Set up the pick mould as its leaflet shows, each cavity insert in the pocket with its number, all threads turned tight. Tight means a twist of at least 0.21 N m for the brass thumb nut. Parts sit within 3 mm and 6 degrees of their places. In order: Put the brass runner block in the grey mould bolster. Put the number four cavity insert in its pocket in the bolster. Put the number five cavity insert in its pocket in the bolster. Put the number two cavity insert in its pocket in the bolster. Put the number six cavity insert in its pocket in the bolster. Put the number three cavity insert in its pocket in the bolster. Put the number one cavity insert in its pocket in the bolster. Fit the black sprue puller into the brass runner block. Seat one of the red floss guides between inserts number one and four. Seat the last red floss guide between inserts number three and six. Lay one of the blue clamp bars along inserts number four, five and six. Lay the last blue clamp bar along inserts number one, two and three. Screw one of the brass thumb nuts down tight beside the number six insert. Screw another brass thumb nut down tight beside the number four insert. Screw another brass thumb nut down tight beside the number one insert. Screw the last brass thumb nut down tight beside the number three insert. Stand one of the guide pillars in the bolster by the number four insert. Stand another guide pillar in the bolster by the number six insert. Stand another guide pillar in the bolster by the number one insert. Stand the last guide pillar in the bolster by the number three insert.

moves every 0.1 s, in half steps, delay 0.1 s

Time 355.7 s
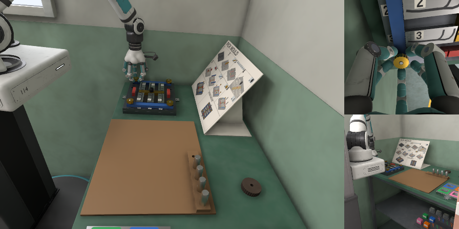C535 R461612495500600500418500443037t500474646i525492646m515521646r484521647l475492647e416474441

hold
hold
Ri499500500r501500500l501500500
R497498500500504500500t500504500i496501500m498497500r503497500l504501500
R497498500500508500500i495501500m497496500r503496500l505502500
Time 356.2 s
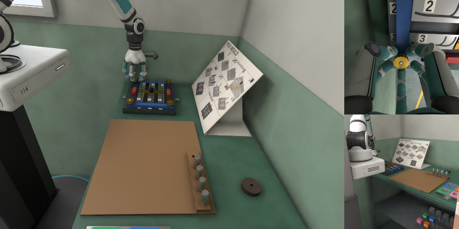C535 R461612495500600500424500435037t500474646i525492646m515521646r484521647l475492647e416474441

R499498498502516499500t500505500i495501500r503496500l505502500
R498498497502534499500t500501500i499500500m499499500r500499500l501501500
R498498497500556500500t500507497i489504495m494491495r506491495l511503495
R499498498500580500500t500514492i481507488m488484488r512483488l520506487
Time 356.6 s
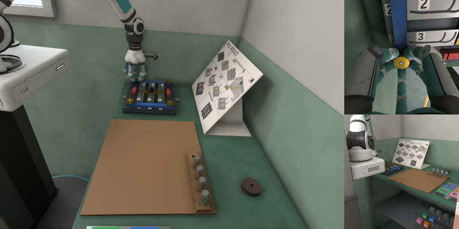C535 R461612495500600500415500447029t500478647i520493647m513518647r487518647l479494647e416474441

R499498498500596500500t500516491i478508486m487482487r513481486l524506485
R499496498500602500500i480508487m488484488r512483488l522504487
R498494497500604500500i479508486m488483487r512482487l523504486
R498494497500606500500t500515491m488482487
